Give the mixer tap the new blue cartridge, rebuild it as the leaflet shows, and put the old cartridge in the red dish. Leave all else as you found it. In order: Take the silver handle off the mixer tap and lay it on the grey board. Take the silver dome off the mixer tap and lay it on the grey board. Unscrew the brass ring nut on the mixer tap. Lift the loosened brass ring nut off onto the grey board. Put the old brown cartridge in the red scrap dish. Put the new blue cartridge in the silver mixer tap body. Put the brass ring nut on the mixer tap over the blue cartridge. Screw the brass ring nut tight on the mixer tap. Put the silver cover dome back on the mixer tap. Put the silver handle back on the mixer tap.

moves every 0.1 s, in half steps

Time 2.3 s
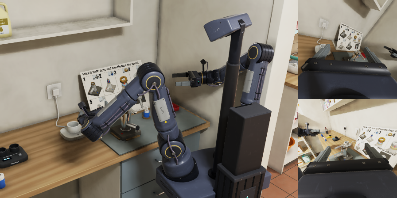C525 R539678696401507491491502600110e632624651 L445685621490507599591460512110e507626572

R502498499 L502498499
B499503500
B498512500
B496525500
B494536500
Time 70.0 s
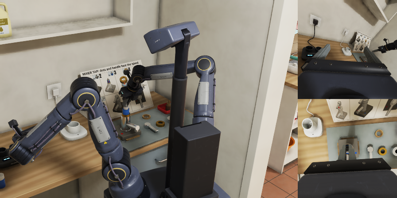C525 R477709679471588538579500561008e570641644 L390685579489507599591460513110e452626530

R502510499
R504508499
R503508497
R501510498
R502510499
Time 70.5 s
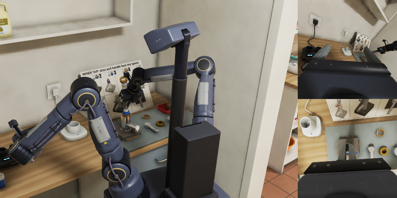C525 R477712679471588538579500561008e569642645 L390685579489507599591460513110e452626530

R502510499
R502510499
R502508499
R502508499
R502508499
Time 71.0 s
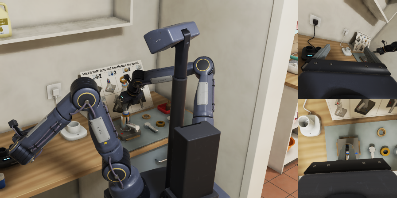C525 R477714679471588538579500561008e569642646 L390685579489507599591460513110e452626530

hold
hold
R502498499
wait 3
R502498499500500500540
R502498499500500500540
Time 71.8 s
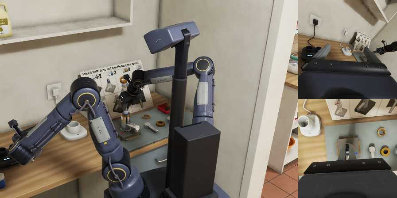C525 R477714679471588537579500561008e569643646 L390685579489507599591460513110e452626530

R502498499500500500540
R502498499501500502540
R501500498501500502538
hold
hold
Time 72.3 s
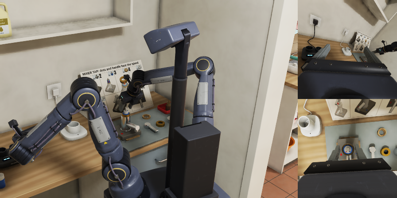C525 R477715679471588538579500561050e569643646 L390685579489507599591460513110e452626530

hold
hold
hold
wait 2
R504476499500500500510
R506454500499496498500
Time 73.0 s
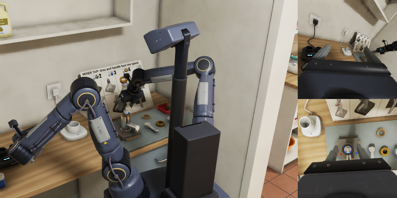C525 R477711679471588537579500562061e569642645 L390685579489507599591460513110e452626530

R525450507494472487500
R547460518487446477500
R572492531483434472500
R586524537483434472500
R593536539481434472500
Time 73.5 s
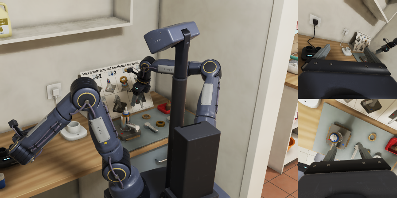C525 R494709687479597512537496593070e578647649 L390685579489507599591460513110e452626530

R593538541483434472500
R592538542492438479500
R588540543499446488500
R585546542502450491500
R576554540504450491500
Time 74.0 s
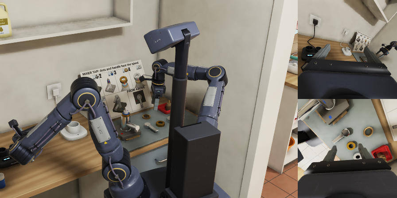C525 R518721699492600500483499599070e587657656 L390685579489507599591460513110e452626530

R559564531504448491500
R539570520504448491500
R524566512504450491500e509540522
R514556504502454493500
R506544500501470496500
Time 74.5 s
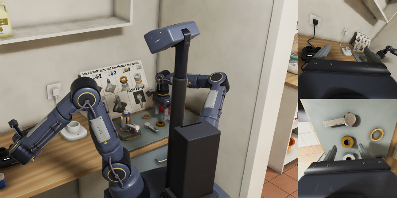C525 R526738703500600500441500581070e591667661 L390685579489507599591460513110e452626530

R501532498
R499516498
hold
hold
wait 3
R499496498
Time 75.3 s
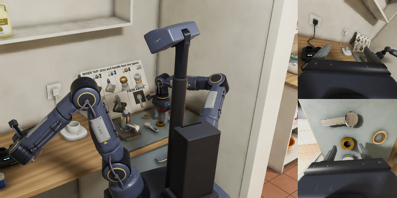C525 R525741703500600500440500580070e591669662 L390685579489507599591460513110e452626530

hold
hold
hold
R502518499
R502536499
R501538498
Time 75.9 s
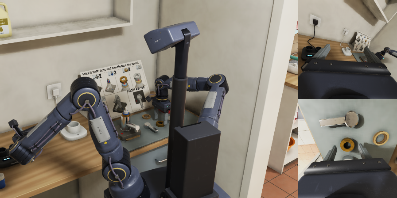C525 R525745703500600500440500580070e590670663 L390685579489507599591460513110e452626530

R501528498
R501514498
hold
hold
hold
R500498500500500500460
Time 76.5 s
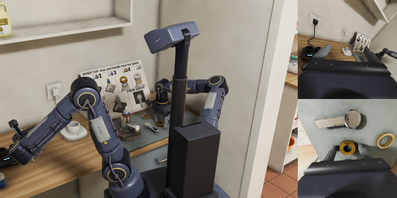C525 R525749703500600500440500580070e590672663 L390685579489507599591460513110e452626530

R500500500500500500460
R502500499500500500460
R501498498500500500460
R501498498500500500460
R499498498500500500490
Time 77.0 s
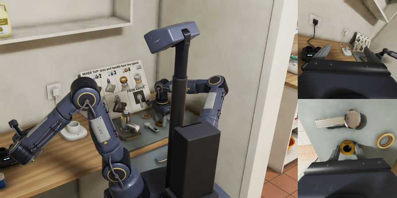C525 R525749703500600500440500580048e590672664 L390685579489507599591460513110e452626530

R500498500500500500490
R502498499501500502490
hold
hold
hold
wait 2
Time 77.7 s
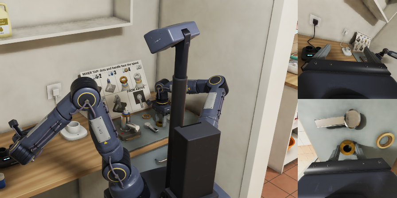C525 R525749703500600500440500580048e591672663 L390685579489507599591460513110e452626530

R499474498
R499446498502496499500
R501420498502472499500
R499406498500446500500
R490400493499434498500
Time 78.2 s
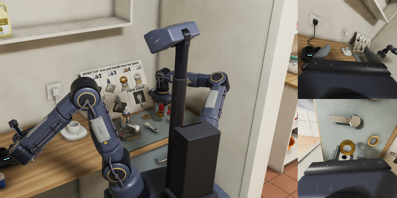C525 R525731703500600500420499561048e591666660 L391685579489507599591460513110e452626530

R473402485499432498500
R450414471500432500500
R432434461500434500500
R418452455500440500500
R411464451500446500500
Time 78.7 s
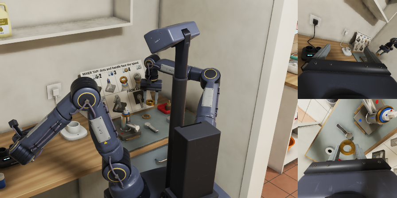C525 R508712694500600500400500503048e580662661 L390685579489507599591460513110e452626530

R411468451500450500500
R408468450500450500500
R413470453500450500500
R416474454500450500500
R430498462500450500500
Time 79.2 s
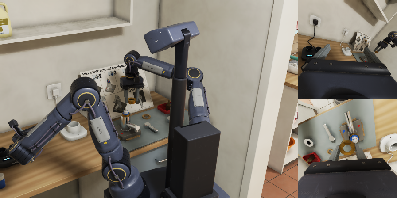C525 R483705680501600500410500456048e559662662 L390685579489507599591460513110e452626530

R450526471501454502500
R475542485501472502500
R494546493
R502538499e506524513
R504526501
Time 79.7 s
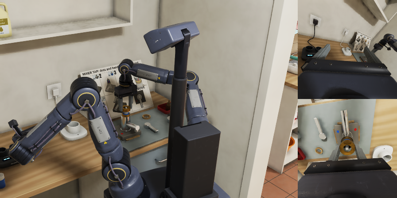C525 R478715678500600500419500441048e554668664 L390685579489507599591460513110e452626530

R504514499
R502502499500500500500
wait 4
R504498499
hold
R504498499
hold
hold
hold
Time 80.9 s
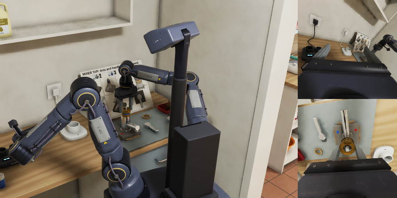C525 R478717678500600500419500441048e555669665 L390685579489507599591460513110e452626530

R502504499
R502508499
R502510499
R502510499
R503510497
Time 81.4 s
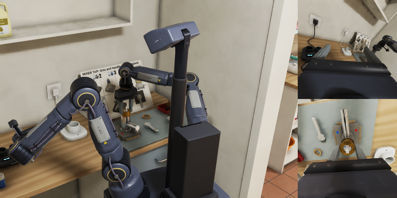C525 R478719678500600500419500441048e555670666 L390685579489507599591460513110e452626530

R501510498
R502506499
hold
R502498499
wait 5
R502500501500546500500
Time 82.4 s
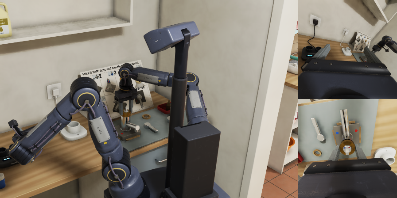C525 R478720678500600500419500441047e555671666 L390685579489507599591460513110e452626530

R502500501500594500500
R502500501501610502500
R502500499501610502500
R502502499500610500500
R502502499500610500500
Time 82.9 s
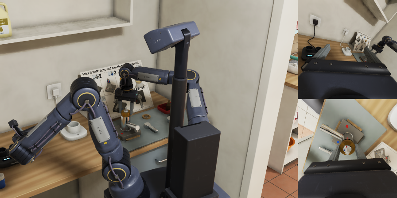C525 R478720678500600500406500534047e555665663 L390685579489507599591460513110e452626530

R500500500500608500500
R500500500500608500500
R500500500502608499500
R500500500502610499500
R500500500500610500500
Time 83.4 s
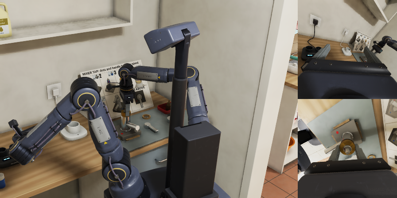C525 R479720678501600500482500598047e554660660 L390685579489507599591460513110e452626530

R501500502501610502500
R501500502501612502500
R499500502500612500500e495488489
R499500502502612499500
R499500502502612499500
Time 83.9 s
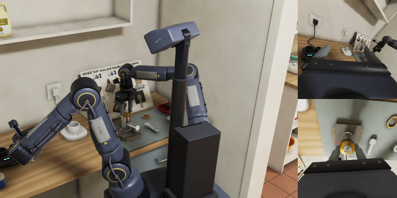C525 R478720677501600499576500565047e553655656 L390685579489507599591460513110e452626530

R501500502502610499500
R501500504502610499500
R501500504502612499500
R501500504502612499500
R501500504502610499500
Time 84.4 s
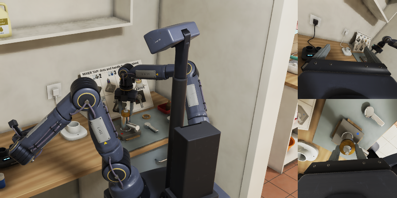C525 R478720677500600499594500466047e551650651 L390685579489507599591460513110e452626530

R501500504502608499500
R503500503501610498500
R503500503501602498500
R503500503499564498500
hold
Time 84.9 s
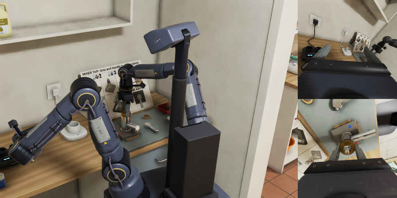C525 R478721677500600500532500405047e549646647 L390685579489507599591460513110e452626530

hold
R502500501500500500500
hold
hold
R502498499500500500500
hold
hold
hold
R502498499500500500500
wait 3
R502498499500500500515
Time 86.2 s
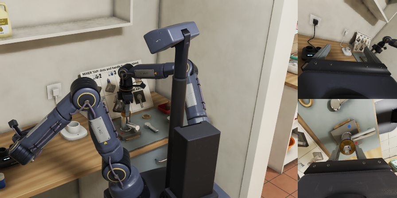C525 R478721677499600500530500405047e549646647 L390685579489507599591460513110e452626530

R502498499500500500510
hold
hold
R503500497500498500500
R504500499500468500500
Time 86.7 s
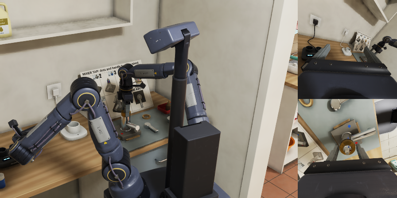C525 R478721677500600500530500405057e549646647 L390685579489507599591460513110e452626530

R502500501500424500500
R502500501500398500500
R504500501500392500500
R504500499500392500500
R502498499500392500500
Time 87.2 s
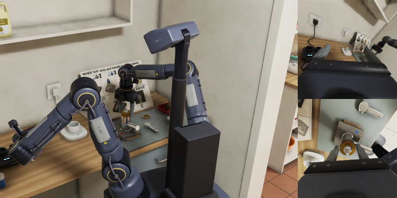C525 R478721678500600499594500465057e551650651 L390685579489507599591460513110e452626530

R502498499500392500500
R502498499500388500500
R502500499501390502500
R502500499501392502500
R502498499500392500500
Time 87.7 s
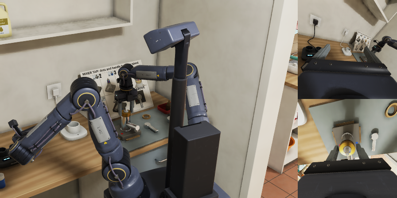C525 R478721678500600500578500563057e553655656 L390685579489507599591460513110e452626530

R502498499500390500500
R503498497500392500500
R503500497500390500500
R502500499500390500500
R502498499500388500500
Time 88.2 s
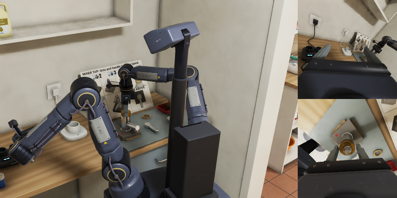C525 R478721678501600500485500599057e554660660 L390685579489507599591460513110e452626530

R502498499500388500500
R502498499500390500500
R502500499500390500500
R501500498498392501500
R501498498498390501500
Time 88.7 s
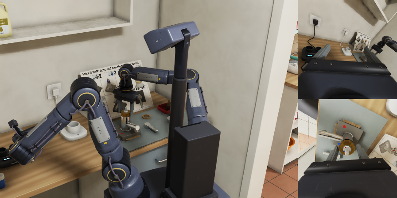C525 R478721678500600500406500535057e555665663 L390685579489507599591460513110e452626530

R502498499500392500500
R504500499500390500500
R502500499500390500500
R502500499500420500500
R502498499500464500500
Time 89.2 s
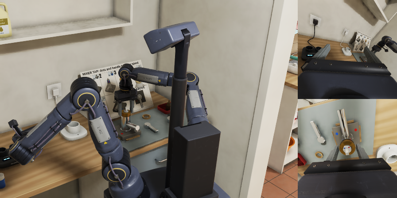C525 R478721678500600500415500448057e555670665 L390685579489507599591460513110e452626530

hold
hold
R502500499500502500460
R502498499501502502460
R502498499501500502460
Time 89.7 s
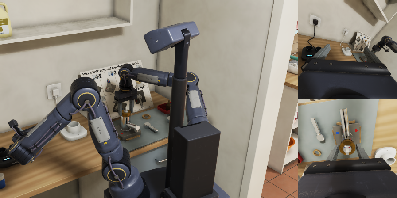C525 R478721678500600500419500441057e555670666 L390685579489507599591460513110e452626530

hold
R504500499500500500460
R504500499500500500490
R504500499500500500490
R504500499500530500490
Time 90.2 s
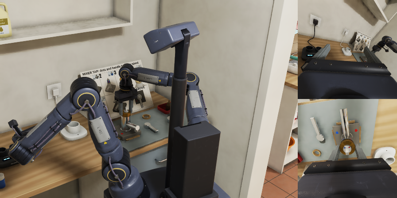C525 R478721678499600500418499443048e555670666 L390685579489507599591460513110e452626530

R504500499499574498500e497494497
R504500499500602500500
R501500498500608500500
R501500498499610498500
R501500498500610500500
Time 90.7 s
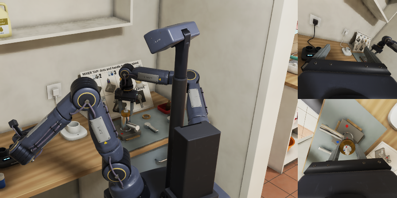C525 R478721678500600500406500535048e555666664 L390685579489507599591460513110e452626530

R501500498500612500500
R499500498500610500500
R499500498500610500500
R500500500500610500500
R498500501500610500500
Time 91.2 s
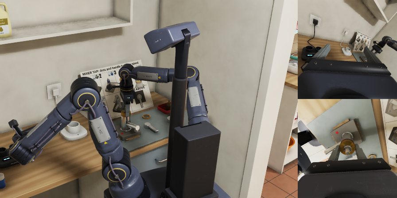C525 R479721678500600500484500599048e555660660 L390685579489507599591460513110e452626530

R498500501500610500500
R498500501501610502500
R499500502501608502500
R499500502501610502500
R499500502501612502500e495488489
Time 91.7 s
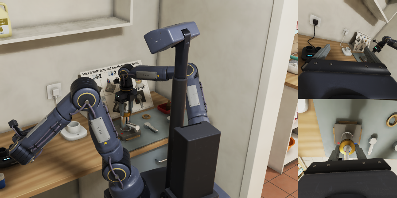C525 R479721677501600499578500563048e553655656 L390685579489507599591460513110e452626530

R499500502502610501500
R499500504502608499500
R499500504502608499500
R501500504502610499500
R501500504502610499500
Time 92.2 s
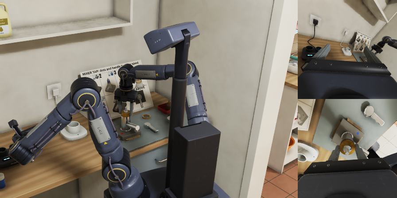C525 R478721677500600499594500465048e551651652 L390685579489507599591460513110e452626530

R501500504502612499500
R503500503502610499500
R503500503502610499500
R503500503502580499500
R505500503500538500500
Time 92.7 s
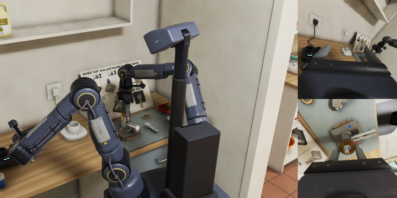C525 R478721677500600500532500405048e549646647 L390685579489507599591460513110e452626530

hold
hold
R504498499500500500500
hold
hold
hold
R504498499500500500500
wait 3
R504498499500500500515
R504498499500500500509
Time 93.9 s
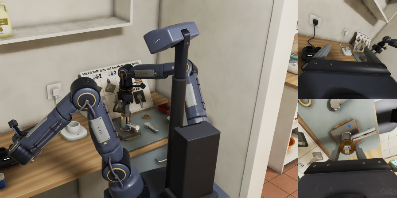C525 R478721677499600500530500405048e549646647 L390685579489507599591460513110e452626530

hold
hold
R502498499500498500500
R502500499500464500500
R502500501502420499500
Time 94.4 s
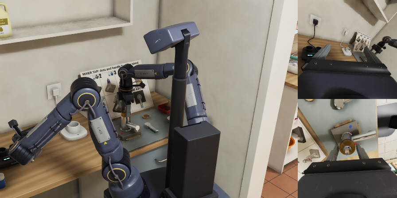C525 R478721677500600500548500413057e549647647 L390685579489507599591460513110e452626530

R504500501500396500500
R502500499500392500500
R502500501500390500500
R502498499500392500500
R502498499500392500500
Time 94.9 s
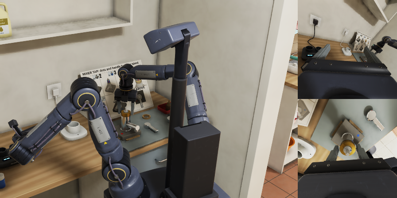C525 R478721678500600500600500497057e551651652 L390685579489507599591460513110e452626530

R504498499500390500500
R502498499501390502500
R502500499501392502500
R501500498500392500500
R502500499500392500500
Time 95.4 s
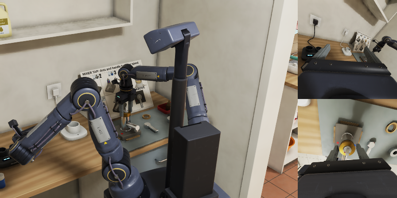C525 R478721678500600500552500585057e553656657 L390685579489507599591460513110e452626530

R502498499500390500500
R504498499500390500500
R501498498500392500500
R502500499500392500500
R502500499500390500500
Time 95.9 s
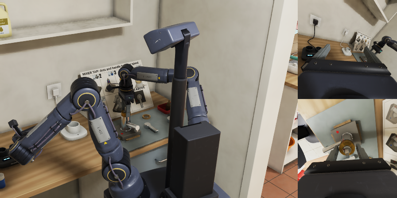C525 R478721678500600500452500588057e555661660 L390685579489507599591460513110e452626530

R504498499500390500500
R501498498500392500500
R501500498500390500500
R502500499500390500500
R502498499500390500500
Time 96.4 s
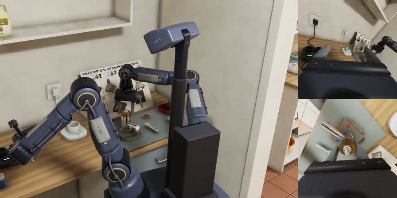C525 R478721678500600500400500503057e555666664 L390685579489507599591460513110e452626530

R502498499500392500500
R502498499500392500500
R502500499500426500500
R502500499500470500500
hold
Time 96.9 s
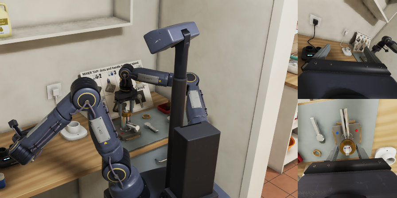C525 R478721678500600500419500441057e555670666 L390685579489507599591460513110e452626530

hold
R503498497500500500460
R503498497500500500460
R502498499500500500460
hold
R502498499500500500460
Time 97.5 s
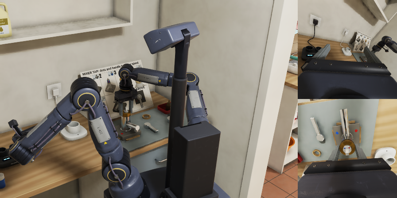C525 R478721678500600500419500441048e555670666 L390685579489507599591460513110e452626530

R502498499500500500490
R502498499500514500490
R502500499500556500490e499498498
R502500499500594500500
R502500499500608500500
